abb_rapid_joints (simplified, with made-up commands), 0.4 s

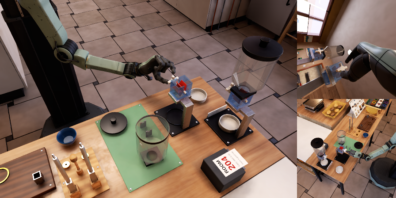R joints -49 8 72 -148 -48 99, 588 401 204, 100 -5 4, -1 59 81, 20, tips 19 29 148, 20 83 150, 8 53 82, -14 49 74. Torso joints 684. Camera 1192 -102 878, -58 37 -73, 54 84 0
MoveAbsJ [-49.3,8.5,72.3,-148.2,-48.4,98.6], v10, fine, tool0;
g_MoveTo 20.2;
Set_thumb [18.8,28.6,148.2];
Set_index [19.9,82.9,149.7];
Set_middle [8.5,52.9,81.8];
Set_ring [-13.5,48.7,74.2];
Set_torso [684.3];

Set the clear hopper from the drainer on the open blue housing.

MoveAbsJ [-50.2,7.6,73.4,-147.4,-48.8,97.6], v30, fine, tool0;
g_MoveTo 19.6;
Set_thumb [19.5,29.1,148.2];
Set_index [19.8,83.0,149.6];
Set_middle [7.5,52.5,88.6];
Set_ring [-13.5,48.4,79.4];
